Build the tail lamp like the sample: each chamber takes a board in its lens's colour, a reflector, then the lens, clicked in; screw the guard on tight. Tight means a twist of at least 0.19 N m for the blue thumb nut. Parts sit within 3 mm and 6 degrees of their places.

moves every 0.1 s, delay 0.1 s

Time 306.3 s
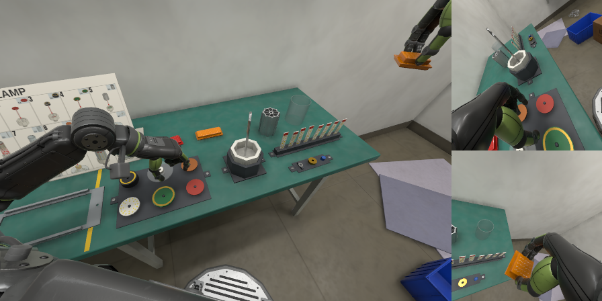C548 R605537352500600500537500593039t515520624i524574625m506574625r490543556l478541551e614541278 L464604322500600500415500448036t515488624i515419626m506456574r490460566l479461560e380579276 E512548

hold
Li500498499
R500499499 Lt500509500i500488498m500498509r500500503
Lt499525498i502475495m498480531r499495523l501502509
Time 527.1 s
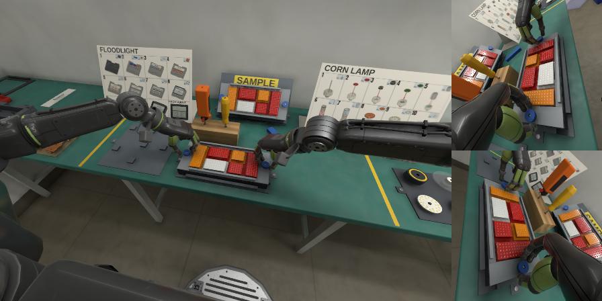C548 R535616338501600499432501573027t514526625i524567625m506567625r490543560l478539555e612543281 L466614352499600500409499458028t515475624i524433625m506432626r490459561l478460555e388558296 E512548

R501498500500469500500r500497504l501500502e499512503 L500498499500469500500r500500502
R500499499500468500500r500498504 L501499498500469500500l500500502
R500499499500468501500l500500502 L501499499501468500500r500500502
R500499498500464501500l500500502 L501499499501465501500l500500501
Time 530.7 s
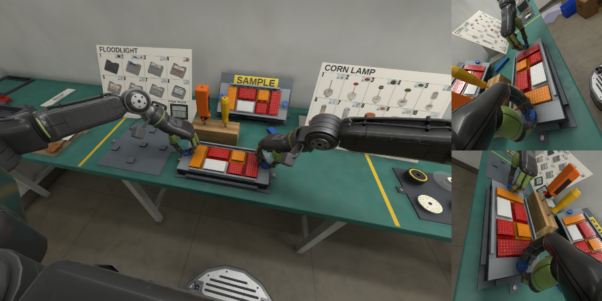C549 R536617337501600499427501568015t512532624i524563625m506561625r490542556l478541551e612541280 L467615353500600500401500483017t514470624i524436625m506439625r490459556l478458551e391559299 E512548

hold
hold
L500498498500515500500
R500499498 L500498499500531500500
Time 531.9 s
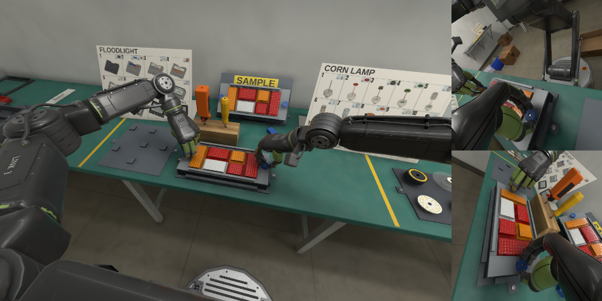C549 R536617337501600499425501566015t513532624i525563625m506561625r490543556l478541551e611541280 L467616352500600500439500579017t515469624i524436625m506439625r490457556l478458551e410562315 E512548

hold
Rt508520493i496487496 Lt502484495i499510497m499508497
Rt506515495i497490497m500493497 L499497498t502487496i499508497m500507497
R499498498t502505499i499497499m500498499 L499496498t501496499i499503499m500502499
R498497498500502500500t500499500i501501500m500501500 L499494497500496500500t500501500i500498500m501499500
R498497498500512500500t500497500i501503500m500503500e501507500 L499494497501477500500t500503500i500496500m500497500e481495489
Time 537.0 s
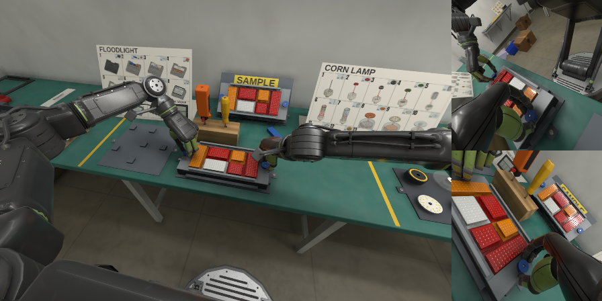C549 R535617337501600500476501597026t515526624i524568625m506567625r490541566l479539560e609545283 L467615352500600500422500562017t514470624i524437625m507438625r490458556l478458551e406562312 E512548

L501497498500514501500t501478492i499510496m499509496
hold
Lm500508496
Lt501480493i498509497
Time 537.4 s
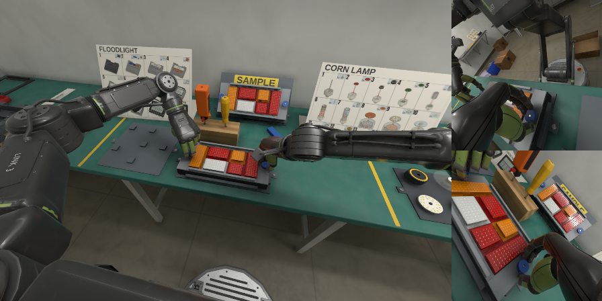C549 R535617337501600500475501597026t515526624i524568625m506567625r490541566l479539560e609545283 L467615352500600500441501581017t515470624i524437625m506439625r490457556l478458551e412561316 E512548

L500496498t500490498i499504499m500504499
L500494498t500501500i500499500m499500500
L500494498501486501500t500502500i500498500m500498500
L500496498501465501500t500504500i500496500m500496500
L499499498501451500500t500503500i500497500m500496500
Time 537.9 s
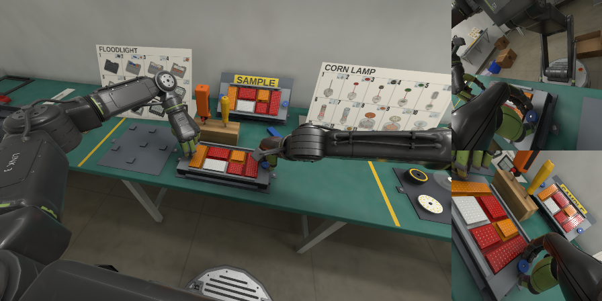C549 R535617337501600500475501597026t515526624i524568625m506567625r490541566l479539560e608545283 L467614352500600500435500576020t515472624i524436625m505439625r490457556l478458551e410560315 E512548

L499500499501446500500m500497500e460496469
L499500499500447500500i500499500m500497500r500501504l501502502
L500499499500449500500m501497500l500501503
L501500499501453500500i500499500r500502507l501502506
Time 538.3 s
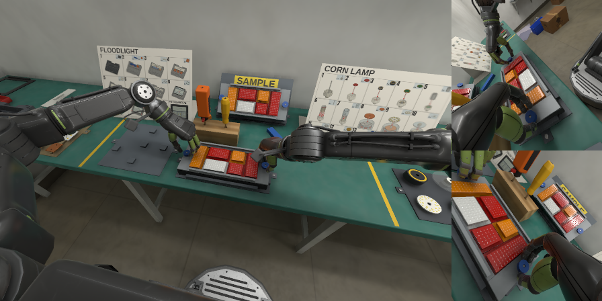C548 R535618337501600500475501597026t515526624i524568625m506567625r490541566l479539560e609546284 L467614352499600500401499511026t515475624i524433625m505434625r490458557l478459552e395560303 E512548

L501499499501458500500l500501504
L501498499501462500500r500500503
L501499499501463500500r500500502l500500502e494494493
L501499499500463500500r500500502
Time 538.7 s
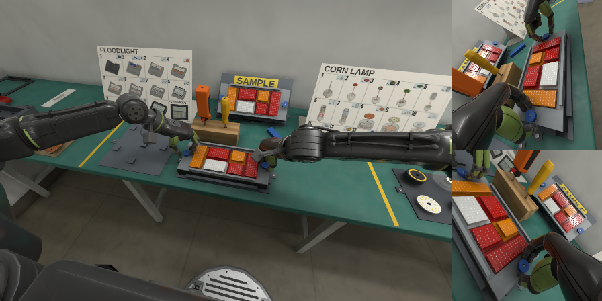C548 R535618337501600500475501597026t515526624i524568625m506567625r490541566l479539560e609546284 L466615352499600500414499449028t515475624i524432625m506432625r490459563l478460557e387558295 E512548

L501499499500463500500
L501499499501460500500r500500502l500500501
L501498499501457500500
L501498500501453500500
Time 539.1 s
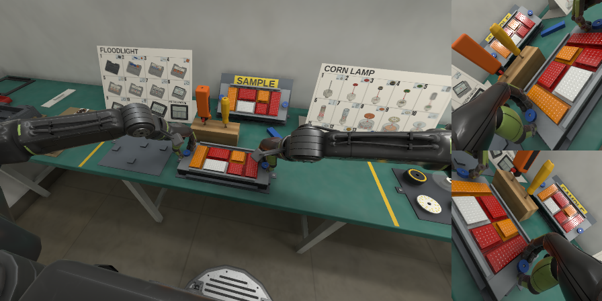C548 R535618337501600500475501597026t515526624i524568625m506567625r490541566l479539560e609546284 L467615352500600500454500411028t515475624i524432625m506432625r490459565l478460559e388557296 E512548

L501499500500449501500
L501499500500452501500
L500501499500465501500e527503523
L500501498500479501500
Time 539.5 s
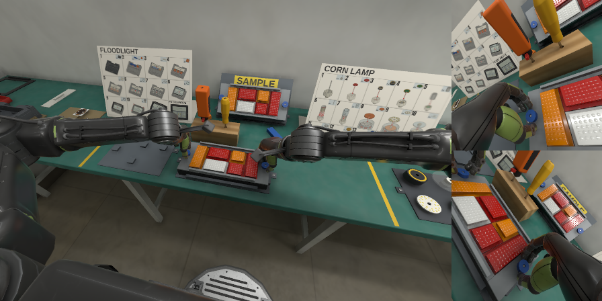C548 R535618337501600500475501597026t515526624i524568625m506567625r490541566l479539560e609546284 L467614352501600500523500403028t515475624i524432625m506432625r490459566l478460559e398561307 E512548

hold
L500500499500498501500
hold
hold
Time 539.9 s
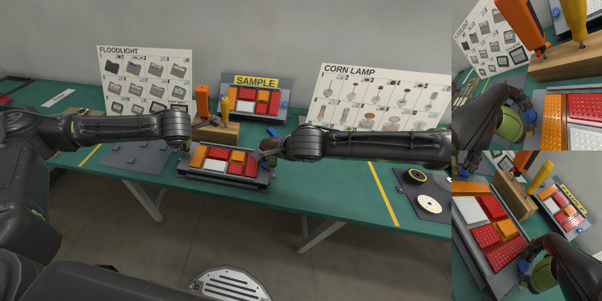C548 R535617337501600500475501597026t515526624i524568625m506567625r490541566l479539560e609545284 L467615352500600501541501409028t515475624i524432625m506432625r490459566l478460559e403561310 E512548

hold
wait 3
L501500499t500495500i500504500m500505500
L501500499500502500500
L501500499499516500500t500495500m500505500
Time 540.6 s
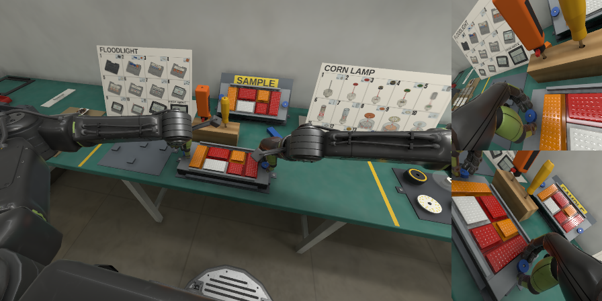C548 R535617337501600500475501597026t515526624i524568625m506567625r490541566l479539560e609545284 L467615352500600501540501408023t515472624i524434625m506434625r490459566l478460559e403561310 E512548

L500499499499531500500t501500500i500504500m500500499
L500499498500538500500t500501500
L500499498500539499500t499494499i499501500m500503499r500500499
L500499499500539499500t500485495i499504498m500507498r500500497l501500498
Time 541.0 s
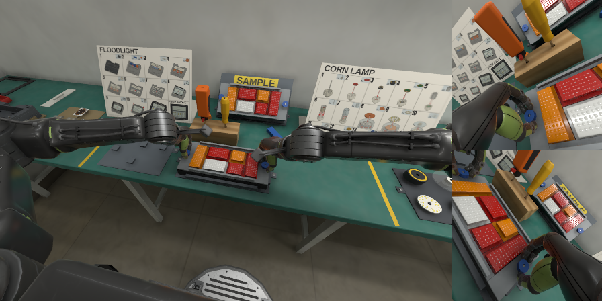C548 R535617337501600500475501597026t515526624i524568625m506567625r490541566l479539560e609545284 L467615352499600500496500400021t516472625i524436626m506435625r490459566l478460559e395560304 E512548

L500499499500539499500t502478493i498510497m499511497e483493481
L501499498500539499500t501478492i498512496m499510496r500500497l501499497
L501498498500539499500t499486496i499509498m500507498r500500497
L501499499500539499500r500500497l500500498
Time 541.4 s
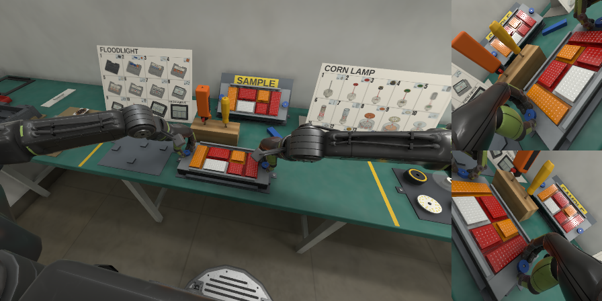C548 R535617337501600500475501597026t515526624i524568625m506567625r490541566l479539560e609545284 L467615352499600500443499418017t517468624i523436625m505438625r490459563l479460556e388557296 E512548

L502499498500538499500t499485495i499509497m501508497r500500497l500500498
L502498498500538500500t498486495m500507497r500500497l500500498
L502498498500538500500t498485495l500499498
L502498497500539499500t498483494m500508497r500499497l500499498
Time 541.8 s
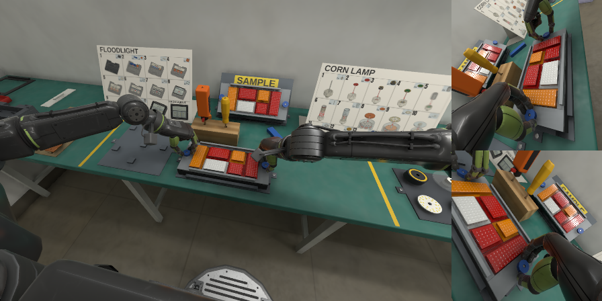C549 R535618337501600500475501597026t515526624i524568625m506567625r490541566l479539560e609545284 L467615353499600500408499461017t518469624i524436625m505438625r490460559l479460554e388558296 E512548

L501498497500539499500t497480493i498510497m501508497l500499498
L502498497500532500500m501509496l500499498e516501517
L502498497500521500500r499499499
L501498498500500500500
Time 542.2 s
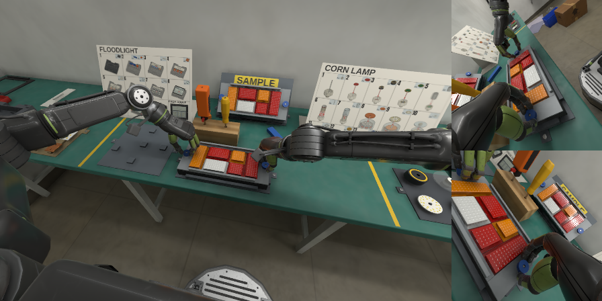C549 R535617337501600499475501597026t515526624i524568625m506567625r490541566l479539560e609545283 L467615352500600501400500509016t519469624i524436625m505439625r490459557l478458551e394559302 E512548

Lt495480493r500499499
Rt500500501
hold
hold
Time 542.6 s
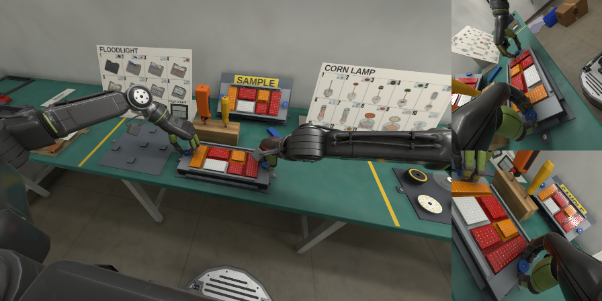C549 R535617337501600500475501597026t515526625i524568625m506567625r490541566l479539560e609545284 L467615353501600501400501506016t518469624i524436625m506438625r490458556l478458551e393559302 E512548

Lt496481493
Rt500500499 L501496497t497491497i499505498m500504498
L501495497500497500500t500501500i500499500m500499500
L501495497500481500500t500502500i500498500m500498500
L501496498500465501500t500502500i500497500m500497500
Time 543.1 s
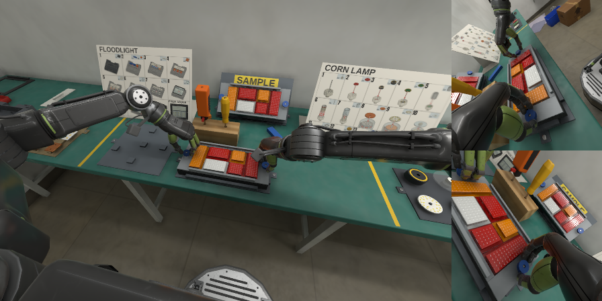C549 R535617337501600499475501597027t515526624i524568625m506567625r490541566l479539560e609545283 L467615352500600501400500500019t518471624i524435625m505437625r490458556l478458551e393559301 E512548

L500497498500459501500t500501500
L500498499501460500500i500499500
L500499499501463500500m500499500r500500501
L501499499500463500500m500499500
